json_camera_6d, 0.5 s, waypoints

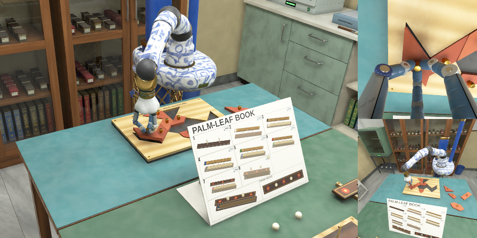R -119 39 1503, -3 83 55, 98 -9 19, 8, tips 0 -13 146, 11 7 146, -9 5 146. Base. Camera 849, 4 -87 -50
{"arm": {"position": [-0.119, 0.039, 1.503], "rotation": [-0.213, -0.544, 0.812, 0.977, -0.093, 0.193], "gripper": 0.008, "thumb": [0.000, -0.013, 0.146], "index": [0.011, 0.007, 0.146], "middle": [-0.009, 0.005, 0.146]}, "base": [0.000, 0.000, 0.000]}

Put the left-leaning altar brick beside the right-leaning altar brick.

{"arm": {"position": [-0.122, 0.040, 1.506], "rotation": [-0.211, -0.549, 0.809, 0.976, -0.077, 0.202], "gripper": 0.005, "thumb": [0.000, 0.005, 0.136], "index": [-0.011, -0.006, 0.130], "middle": [0.011, -0.008, 0.131]}, "base": [0.000, 0.000, 0.000]}
